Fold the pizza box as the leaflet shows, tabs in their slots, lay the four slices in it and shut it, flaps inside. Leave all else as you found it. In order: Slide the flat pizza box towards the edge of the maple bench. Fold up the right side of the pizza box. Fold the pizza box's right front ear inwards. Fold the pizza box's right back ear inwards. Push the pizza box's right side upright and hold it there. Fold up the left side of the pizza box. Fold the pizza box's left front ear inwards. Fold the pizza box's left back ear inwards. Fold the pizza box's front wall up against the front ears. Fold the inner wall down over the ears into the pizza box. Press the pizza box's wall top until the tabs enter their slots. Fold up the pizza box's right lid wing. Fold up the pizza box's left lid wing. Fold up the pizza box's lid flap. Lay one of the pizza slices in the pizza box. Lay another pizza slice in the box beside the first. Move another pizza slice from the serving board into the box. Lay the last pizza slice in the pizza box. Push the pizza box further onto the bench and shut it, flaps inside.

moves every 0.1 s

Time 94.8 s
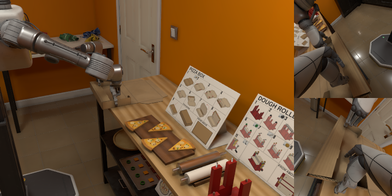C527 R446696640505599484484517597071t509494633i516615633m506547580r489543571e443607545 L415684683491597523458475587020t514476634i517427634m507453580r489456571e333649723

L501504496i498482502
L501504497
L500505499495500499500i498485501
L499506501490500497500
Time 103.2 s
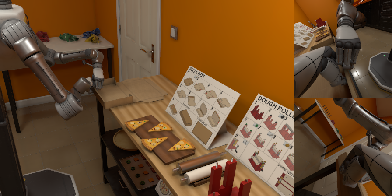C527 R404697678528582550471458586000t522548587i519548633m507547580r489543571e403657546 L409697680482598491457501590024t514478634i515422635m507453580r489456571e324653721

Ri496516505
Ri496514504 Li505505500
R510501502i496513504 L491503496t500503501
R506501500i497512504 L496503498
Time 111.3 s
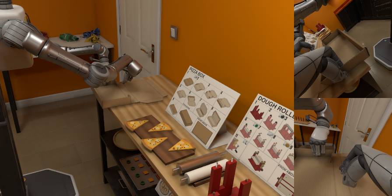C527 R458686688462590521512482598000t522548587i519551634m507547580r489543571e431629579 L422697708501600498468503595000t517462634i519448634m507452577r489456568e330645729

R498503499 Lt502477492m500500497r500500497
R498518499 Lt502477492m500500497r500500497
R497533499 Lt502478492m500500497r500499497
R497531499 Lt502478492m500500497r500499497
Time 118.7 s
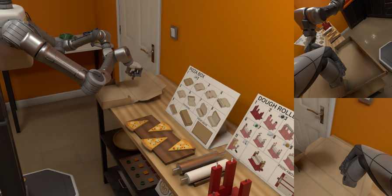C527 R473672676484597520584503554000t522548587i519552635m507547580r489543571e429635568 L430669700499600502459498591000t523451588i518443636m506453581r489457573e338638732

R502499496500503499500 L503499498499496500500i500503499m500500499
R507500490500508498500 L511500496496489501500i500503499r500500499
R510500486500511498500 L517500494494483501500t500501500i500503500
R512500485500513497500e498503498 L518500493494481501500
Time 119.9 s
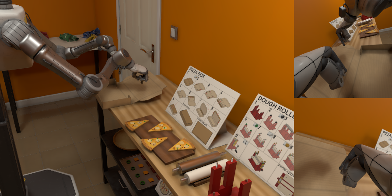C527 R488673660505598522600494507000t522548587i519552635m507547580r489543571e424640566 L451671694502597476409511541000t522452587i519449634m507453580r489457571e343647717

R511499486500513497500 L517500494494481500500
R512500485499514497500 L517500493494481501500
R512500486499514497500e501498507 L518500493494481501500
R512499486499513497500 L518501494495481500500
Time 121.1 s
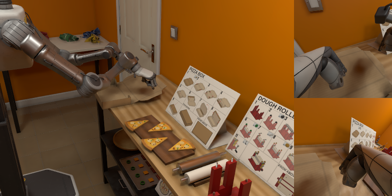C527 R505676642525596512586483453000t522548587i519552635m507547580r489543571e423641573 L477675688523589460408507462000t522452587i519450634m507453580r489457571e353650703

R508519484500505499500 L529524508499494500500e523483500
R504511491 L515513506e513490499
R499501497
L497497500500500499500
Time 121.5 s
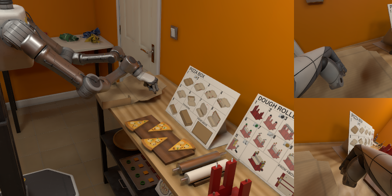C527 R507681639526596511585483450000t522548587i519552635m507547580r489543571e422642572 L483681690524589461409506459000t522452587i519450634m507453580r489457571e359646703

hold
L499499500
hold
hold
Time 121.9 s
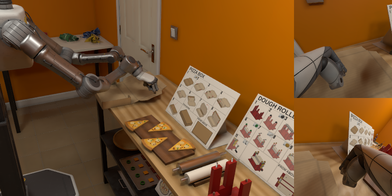C527 R507680639526596511585483450000t522548587i519552635m507547580r489543571e422642572 L483681690524589460409507459000t522452587i519450634m507453580r489457571e359646703

R499499501 L500499500
R499498501 L500499500
hold
hold
hold
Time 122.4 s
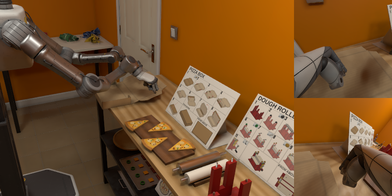C527 R507680639526596511585483450000t522548587i519552635m507547580r489543571e422642572 L483681690524589460409507459000t522452587i519450634m507453580r489457571e359646703

R499514498500501500500
R499529496501502500500
R498537497504503502500
R498534499506504503500
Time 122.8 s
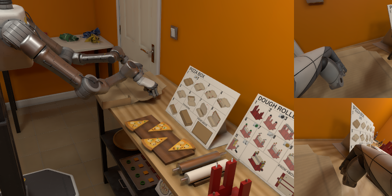C527 R507690638525596512584485448000t522548587i519552635m507547580r489543571e420644574 L483681690524589461409507459000t522452587i519450634m507453580r489457571e359646703

R498524501509506505500
R497513503511508507500
R497504505512508509500e503495509
R497501505512508509500
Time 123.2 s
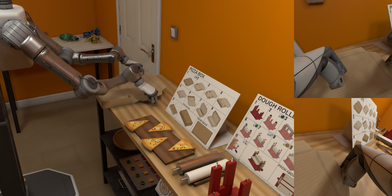C527 R506698640517596524579502438000t522548587i519552635m507547580r489543571e418645577 L483681690524589460409507459000t522452587i519450634m507453580r489457571e359646703

R497499505512508509500
R497499506512508510500
R497499506512508510500
R497499505511508509500 L499501500
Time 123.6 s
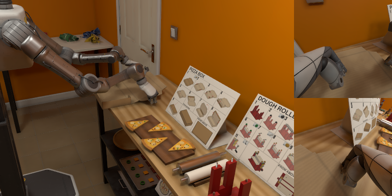C527 R505698643507592539569524432000t522548587i519552635m507547580r489543571e418644579 L483681690524589460409507459000t522452587i519450634m507453580r489457571e359646703

R497498503507505505500 L501512501
R498496502 L503525501e506495502
R498496502 L503531502e507494501
R499495502 L503530504
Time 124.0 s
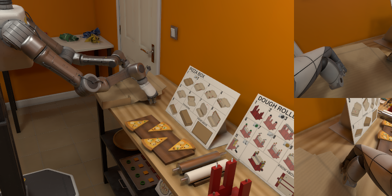C527 R504697645505589545565531431000t522548587i519552635m507547580r489543571e418644580 L485690691524589460409507459000t522452587i519450634m507453580r489457571e360645703

R498495502 L502524502
R498495502i500499500 L501518501500500499500
R498495502 L500515501
R498494503499499499500i500496499 L500516501
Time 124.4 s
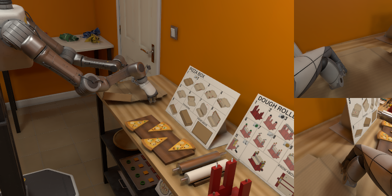C527 R504696645505589544565531430000t522548587i518558636m507547580r489543571e418643580 L486697692525588460409508459000t522453587i519452633m507453580r489457571e362644701

R496491508497494497500i500495499 L499513500
R495489513496488494500
R494490516495484493500i501492498
R494493518495483493500 Li499494502
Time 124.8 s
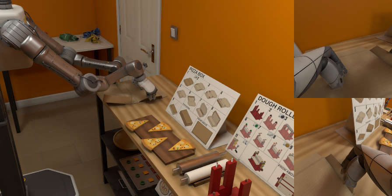C527 R502693649505591540576523439000t522548587i517560637m507547580r489543571e418644580 L486698692525588460409508459000t522453587i519453633m507453580r489457571e363644700

R494497519494483494500i501489497 L498507500i499493502
R493502519495483495500i502488496 Li498490503
R493506518495482496500i502488496e503497500
R494510516495482496500i502488496e504497500 Li498488504
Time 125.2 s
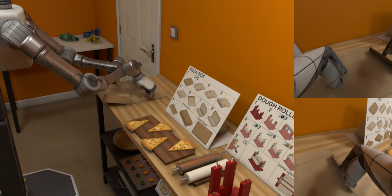C527 R500693655504594534590512457000t522548587i518555636m507547580r489543571e419643580 L486699692525588460409508459000t522453587i519453633m507453580r489457571e363644700

R495513514495482497500i502489496e503497500
R495515512496483498500i502488495e502498501 Li498487504
R496511507498489499500i501492497
R498506502i501493497
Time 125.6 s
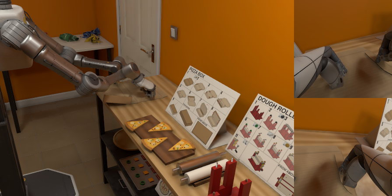C527 R499697659501596529597506477000t522546587i520546632m507547580r489543571e420642579 L486698692525588460409508459000t522453587i519453633m507453580r489457571e363644700

Ri501495498 Li498487504
Ri501495498 Li497486504
R498502500i501496498
R499493498 Li497485504
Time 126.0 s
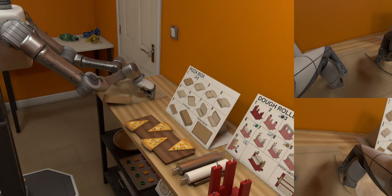C527 R499697659500596529597506478000t522546587i520546632m507547580r489543571e420642579 L486698692525588460409508459000t522453587i519452633m507453580r489457571e363644700

R501482495i500497499 L498505500i497483505
R502474494499499500500i500499500 L496492499
R502472494 L494476498i497482505
R501467496 L493463497i499494501
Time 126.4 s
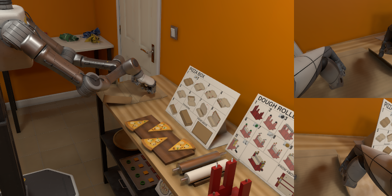C527 R500688657500596528597506478000t522547587i520546632m507547580r489543571e422641575 L486695692525588460409507459000t522453587i517437637m507453580r489457571e361645701

R498462498i499503501e511488497 L491458497i501505499
R496457502i499504502 L489459501i501510498
R496458504500499500500i499504502 L488461507i501508498
R494473510501496500500i499503501 L484469523e491491527
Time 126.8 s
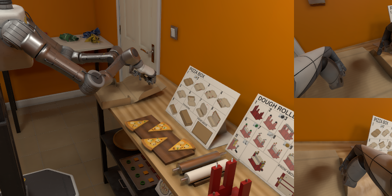C527 R499672657500596529598506479000t522547587i519550634m507547580r489543571e426637574 L482678692525588461409508459000t522453587i518445635m507453580r489457571e357645707

R491490516503492499500i500502501 L481477537
R489499518504490498500 L478482546
R488500518504490498500 L478484547500499501500
R488499517504490498500 L480491542502493501500
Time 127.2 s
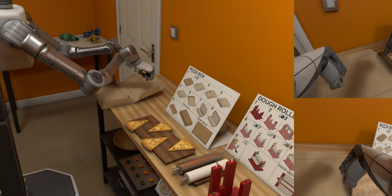C527 R496670665499594533600505491000t522548587i519551634m507547580r489543571e425638574 L474671709525589461409507458000t522453587i518448635m507453580r489457571e349642720

R488499516504490498500 L485498534504487502500
R489500515504490497500 L490503525505484503500
R490500515504491497500e500500501 L494506519505482503500
R490500516504491498500e501499501 L496507516505481502500
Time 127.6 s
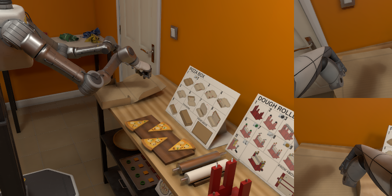C527 R491670672497593537600501506000t522548587i519551634m507547580r489543571e425639574 L469671722529591472420507441000t522453587i518448635m507453580r489457571e346644720

R490499516504490498500 L496507515506482502500
R489499517504490498500 L496508514506482503500
R488500517504490498500 L496508515506481503500
R489501517504490498500 L497507514505481503500e512500487
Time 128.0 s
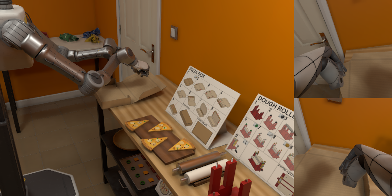C527 R487670680494591541598498520000t522548587i519551634m507547580r489543571e424639575 L468675730531594486438510422000t522453587i518448635m507453580r489457571e348647714

R490503516504490498500 L497507515506482503500
R492509516504491498500 L497508515506482503500
R494516514504492498500 L497508515506481502500
R498523509 L497507514506481502500
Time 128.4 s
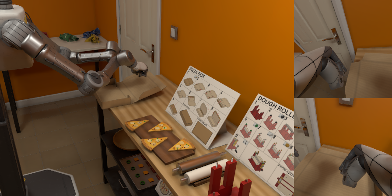C527 R483674687491589544594494532000t522548587i519551634m507547580r489543571e423640576 L466678737529596501459513410000t522453587i518448635m507453580r489457571e353647709

R501525504 L497506514505483502500
R501517500 L498503508503489502500
R499506499 L498501502502496501500
hold
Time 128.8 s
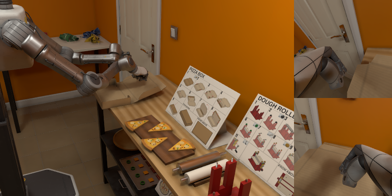C527 R484681688490589545594493533000t522548587i519551634m507547580r489543571e421641578 L466680742526596510474517405000t522453587i518448635m507453580r489457571e357646706

hold
hold
R500499499500499500500
hold
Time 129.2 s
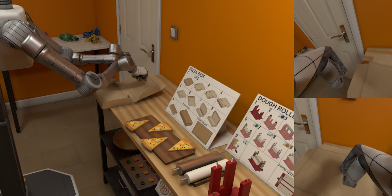C527 R484681688490589545594493534000t522548587i519551634m507547580r489543571e421641578 L465680742526596510474517405000t522453587i518448635m507453580r489457571e357646706

L499498499
hold
hold
hold
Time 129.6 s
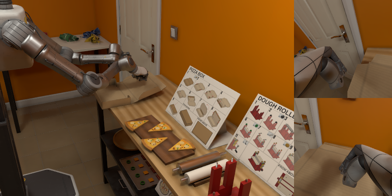C527 R484681688490589545594493534000t522548587i519551634m507547580r489543571e421641578 L465680741526596510474517405000t522453587i518448635m507453580r489457571e357646706

L496514500499499500500
L495529501498498500500
L495537501496497499500
L498533500494496498500
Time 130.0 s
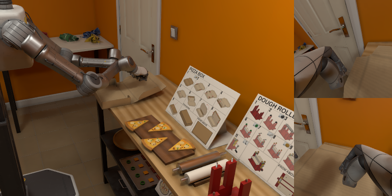C527 R484681688490589545594493534000t522548587i519551634m507547580r489543571e421641578 L464692742526596507477513404000t522453587i518448635m507453580r489457571e356648704

L499524498490494498500
L501513495487493498500e511493495
L501504494486492498500e512492497
L502500494485492499500
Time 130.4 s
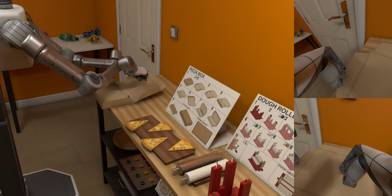C527 R484681688490589545594493534000t522548587i519551634m507547580r489543571e421641578 L465698740529595492488496401000t522452587i518448635m507453580r489457571e358647702

L501500494485492499500
L502499494485492499500
L501499494485492499500
R499501500 L501498494486492499500
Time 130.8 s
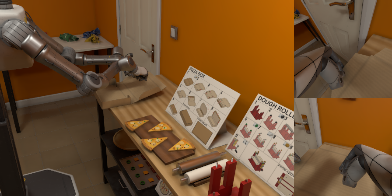C527 R484681688490589545594493534000t522548587i519551634m507547580r489543571e421641578 L466698737533592477497476403000t522452587i518448635m507453580r489457571e362644700

R500512500 L500498495491495499500
R502524501 L500496496
R503531501e495502512 L500496497
R502530502e495501514 L500496498
